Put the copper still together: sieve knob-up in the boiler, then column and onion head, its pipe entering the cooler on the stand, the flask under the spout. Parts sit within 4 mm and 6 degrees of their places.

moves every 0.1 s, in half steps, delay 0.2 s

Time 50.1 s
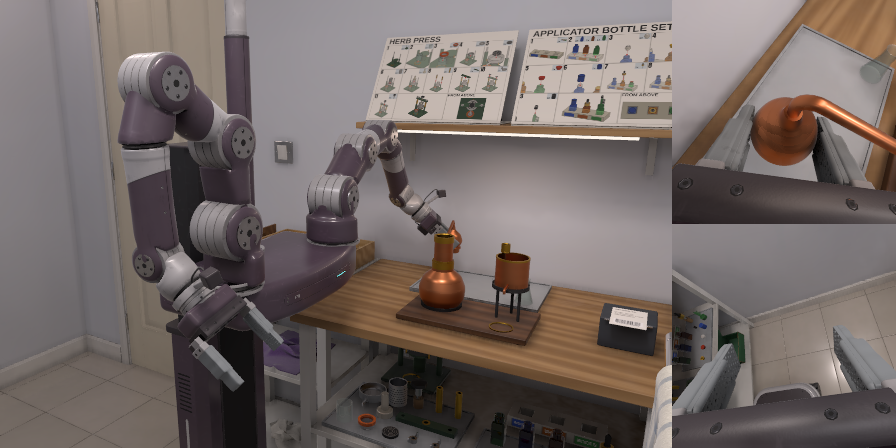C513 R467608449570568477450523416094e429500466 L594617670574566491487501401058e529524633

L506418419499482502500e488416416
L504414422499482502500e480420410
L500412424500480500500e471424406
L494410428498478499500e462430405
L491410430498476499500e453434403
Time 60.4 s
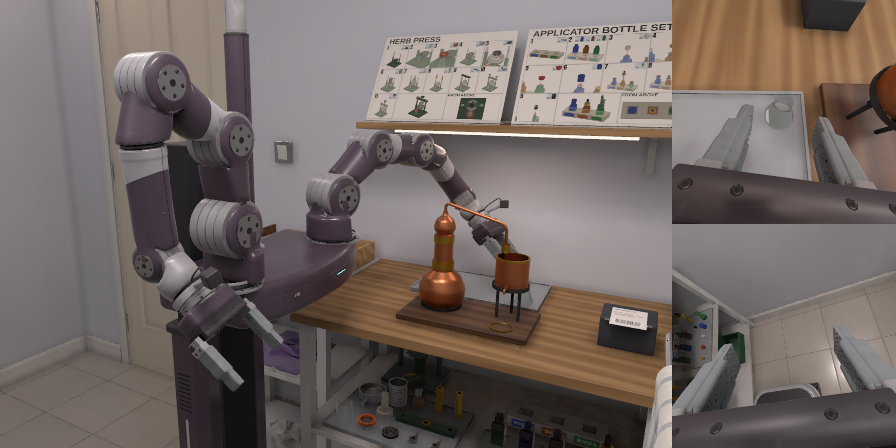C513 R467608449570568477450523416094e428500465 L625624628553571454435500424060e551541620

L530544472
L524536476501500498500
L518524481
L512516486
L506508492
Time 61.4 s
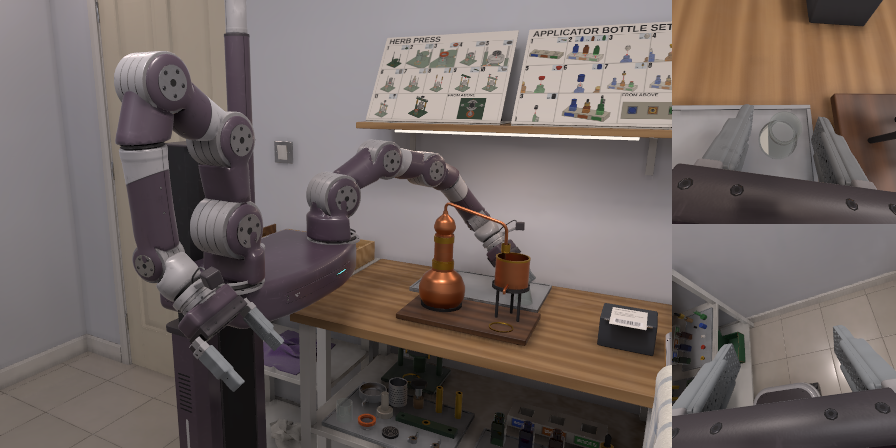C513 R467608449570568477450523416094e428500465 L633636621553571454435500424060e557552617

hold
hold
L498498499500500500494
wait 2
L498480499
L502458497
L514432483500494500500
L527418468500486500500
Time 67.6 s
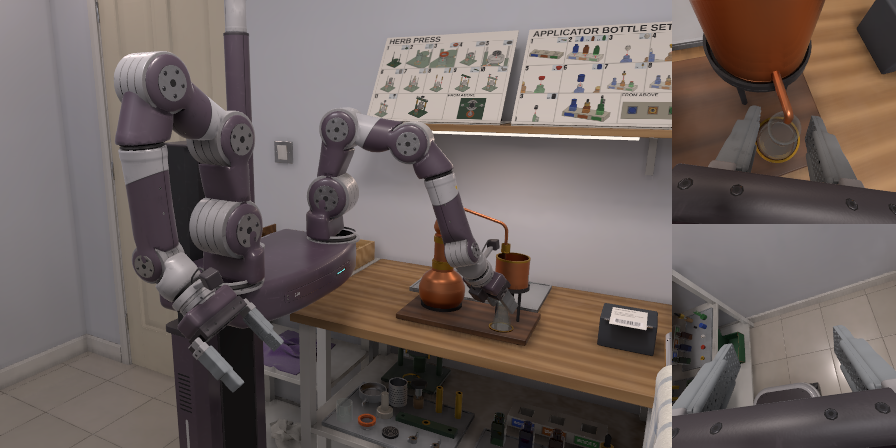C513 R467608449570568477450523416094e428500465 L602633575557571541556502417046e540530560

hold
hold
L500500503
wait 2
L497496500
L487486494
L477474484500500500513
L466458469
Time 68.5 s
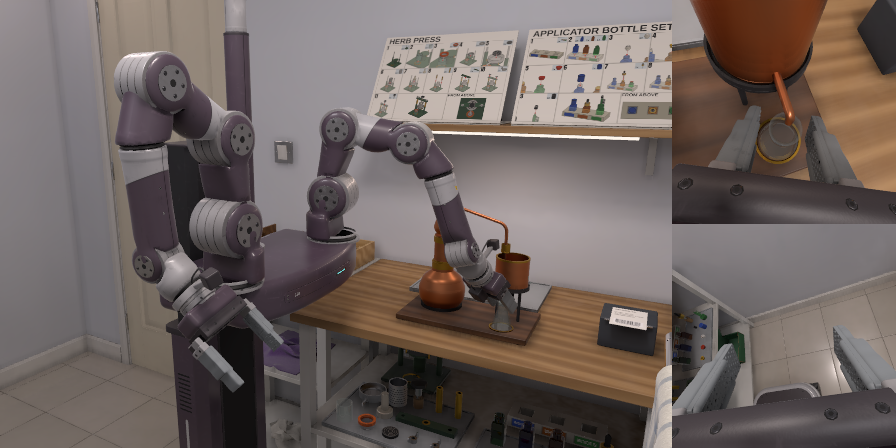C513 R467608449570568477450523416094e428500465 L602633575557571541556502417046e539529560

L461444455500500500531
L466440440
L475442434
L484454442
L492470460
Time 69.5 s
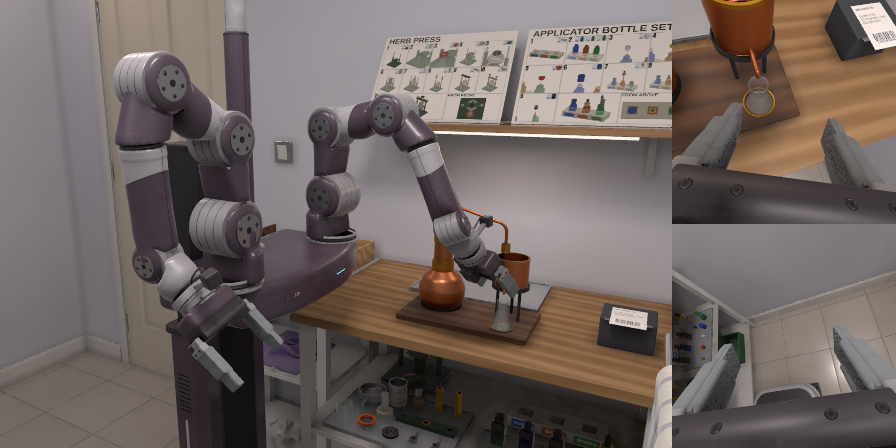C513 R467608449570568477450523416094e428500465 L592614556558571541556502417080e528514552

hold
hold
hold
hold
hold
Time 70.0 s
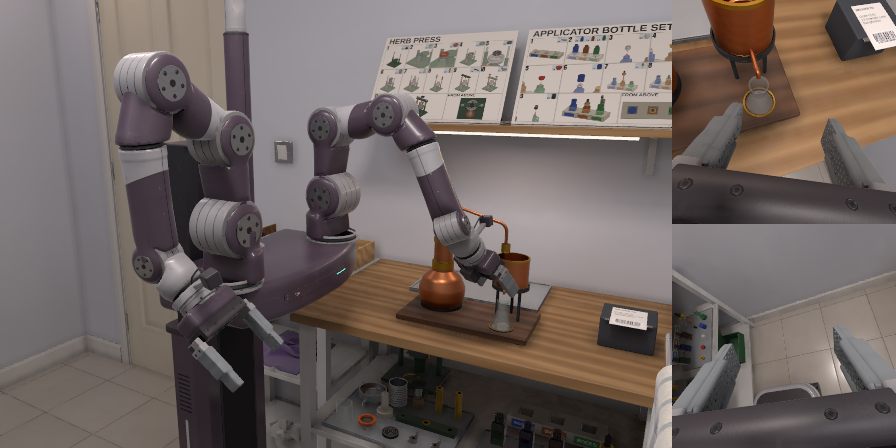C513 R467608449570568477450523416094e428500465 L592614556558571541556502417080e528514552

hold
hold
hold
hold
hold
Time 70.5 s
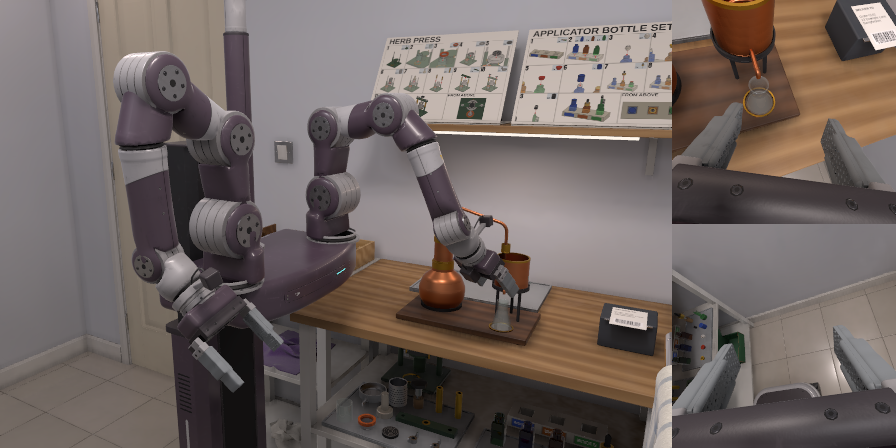C513 R467608449570568477450523416094e428500465 L592614556558571541556502417080e528514552

done
